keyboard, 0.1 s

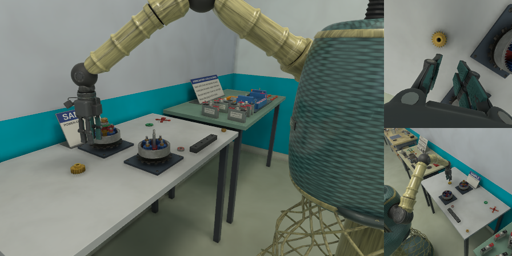R -372 348 867, 0 100 0, 30 0 95, 35. Base. Camera 483, 1 33 94, 100 -3 0

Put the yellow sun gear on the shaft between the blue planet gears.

> a14 f10 s7 q4
